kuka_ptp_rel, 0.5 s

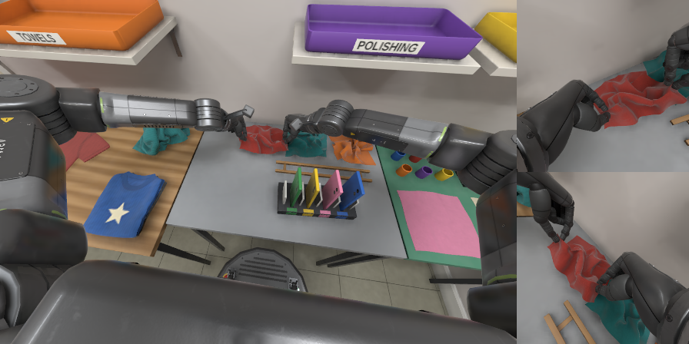R joints 86 33 -98 93 -118 37 -132, 554 -24 75, -2 24 -97, 87 48 10, 0, tips 14 38 125, 17 51 125, 6 45 63, -10 43 56, -22 42 51. L joints 97 43 -112 106 47 -47 94, 542 130 77, 3 -28 -96, -100 -8 0, 0, tips 16 -39 123, 17 -54 124, 7 -45 63, -10 -43 56, -22 -42 51. Torso joints 261. Base. Head 8 54. Camera 98 11 556, 52 8 -85, 14 -99 -1

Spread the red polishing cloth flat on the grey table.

R: PTP_REL {A1 0.22, A2 0.54, A3 0.49, A4 1.46, A5 -1.92, A6 1.27, A7 2.66}
L: PTP_REL {A1 1.11, A2 0.71, A3 -0.55, A4 -0.67, A5 3.17, A6 2.86, A7 -5.52}
